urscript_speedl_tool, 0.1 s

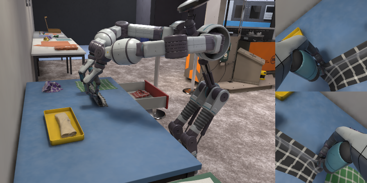R -314 496 1577, 25 96 11, -89 27 -36, 0, tips 21 51 151, 28 69 154, 5 64 152. L -240 498 1371, 27 96 10, 89 -28 35, 0, tips 24 -54 151, 31 -72 155, 6 -67 153. Base. Camera 1433, 1 33 94, 100 -4 0

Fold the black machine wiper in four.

speedl(in_tool([0.000, 0.034, 0.027, 0.17, 0.00, 0.00]), a=5) # right
rq_move(255) # right
set_thumb([0.000, 0.000, 0.000]) # right
set_index([0.000, 0.000, 0.000]) # right
set_middle([0.000, 0.000, 0.000]) # right
speedl(in_tool([-0.002, -0.033, 0.029, -0.12, 0.01, 0.01]), a=5) # left
rq_move(255) # left
set_thumb([0.000, 0.000, 0.000]) # left
set_index([0.000, 0.000, 0.000]) # left
set_middle([0.000, 0.000, 0.000]) # left
set_base([0.000, 0.000, 0.00])
